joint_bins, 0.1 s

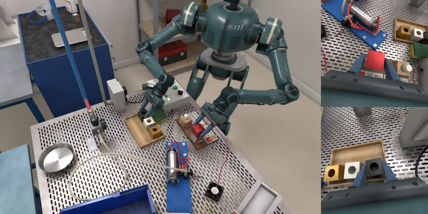R joints 60 36 -69 95 -153 90 83, 584 -234 46, 54 -33 -77, -51 -86 1, 43. L joints 60 30 -63 94 -129 64 21, 588 61 84, 52 -37 -77, -58 -81 0, 54. Torso joints 328. Base. Camera 1222 174 892, -61 -30 -73, -45 89 1

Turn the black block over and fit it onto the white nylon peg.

132 129 131 132 132 134 126 77 132 128 130 130 131 132 129 139 128 128 128 128
